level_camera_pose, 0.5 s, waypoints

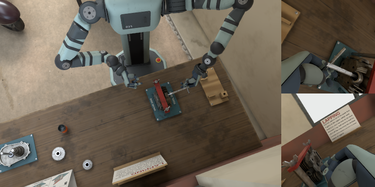R -27 1234 456, 97 17 -16, -16 1 -99, 0, tips 17 37 67, 15 40 104, 5 37 62, -8 34 55. L 194 1214 430, -91 29 -30, -38 -88 30, 0, tips 12 -51 97, 19 -36 103, 4 -25 95, -9 -37 46. Base. Camera 1335, -2 95 31, 100 2 0
R493808364597517484484501401000t500500500i500500500m500500500r500500500 L548804357409529470462412530000t500500500i500500500m500500500r500500500 B500500500

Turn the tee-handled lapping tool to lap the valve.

R493808364597518484484501401000i500499500 L549801356410530469503432427000t507480485i495515490m499502498 B500500499
